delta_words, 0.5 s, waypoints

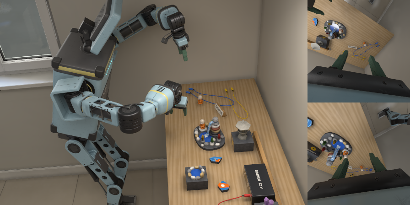R 7 1187 1482, 10 94 33, -95 -1 31, 63. L 56 977 1691, 13 99 7, -27 -4 96, 63. Base. Camera 1398, -6 60 80, 99 10 0

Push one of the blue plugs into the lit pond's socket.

R right 5 down 17 away 75 ccw 8 close 29 L left 2 near 15 tipaway 3 ccw 19 tipright 8 close 28
